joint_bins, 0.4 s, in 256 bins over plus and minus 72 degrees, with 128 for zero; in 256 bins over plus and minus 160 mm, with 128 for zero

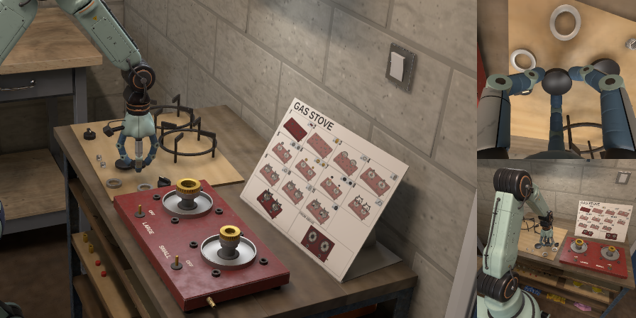R joints 2 22 115 0 35 -75, 426 -19 62, 0 -1 -100, 29 96 -1, 36, tips 0 -25 146, 23 13 147, -23 13 147. Torso joints 273. Base. Camera -149 -1677 988, 42 79 -46, 90 -44 7

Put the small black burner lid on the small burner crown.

141 119 120 130 145 114 39 128 128 128 128 128 128 128 128 128 128 128 128 128
